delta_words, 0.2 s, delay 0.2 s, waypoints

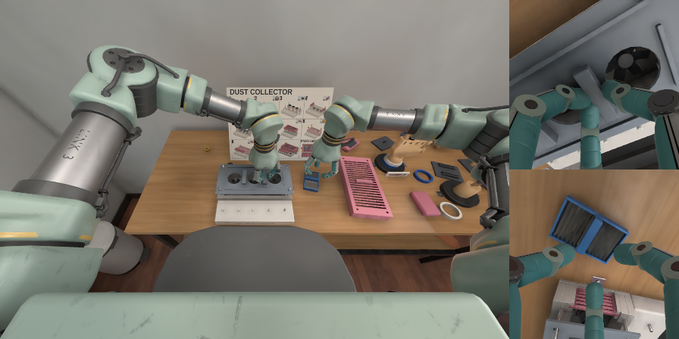R 232 501 386, 0 100 0, -25 0 -97, 41, tips 0 -28 147, 25 15 147, -24 14 147. L 32 498 356, 3 100 1, 100 -3 0, 8, tips 0 16 146, 6 -8 143, -6 -8 143. Base. Head 0 52. Camera 592, 0 79 61, 100 0 0

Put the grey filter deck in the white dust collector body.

R right 0 tipaway 0 open 1t500500500i500500500m500500500 L down 26 tipaway 0 close 4t500478487i483515486m517514486 B500501500
